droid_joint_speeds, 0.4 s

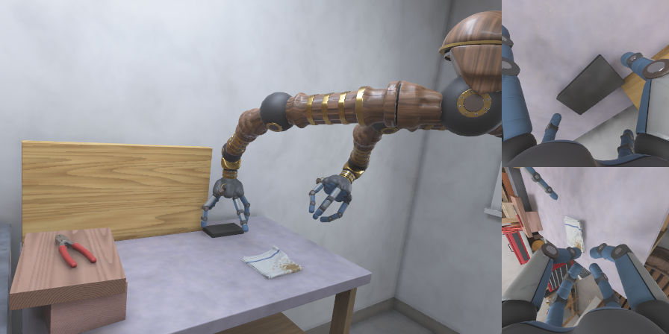R joints -58 89 118 105 -54 -103 80, 609 71 1034, -5 73 -68, -70 -51 -49, 30, tips 0 -25 179, 25 0 179, 0 25 179, -25 0 179. L joints 25 86 -122 48 -70 64 109, 871 312 940, -1 -1 -100, 1 100 -1, 171, tips 0 96 179, 146 0 157, 0 -95 178, -143 0 160. Torso joints 469. Camera -236 1004 1385, 80 -57 -16, -56 -82 11

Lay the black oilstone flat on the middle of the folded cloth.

[0.00, 0.00, 0.00, 0.00, 0.00, 0.00, 0.00, 0.85, 0.000, 0.000, 0.000, 0.000, 0.000, 0.000, 0.000, 0.000, 0.000, 0.000, 0.000, 0.000, -0.03, -0.02, 0.01, -0.07, 0.01, 0.02, -0.04, 0.12, 0.000, 0.000, 0.000, 0.000, 0.000, 0.000, 0.000, 0.000, 0.000, 0.000, 0.000, 0.000, 0.000]
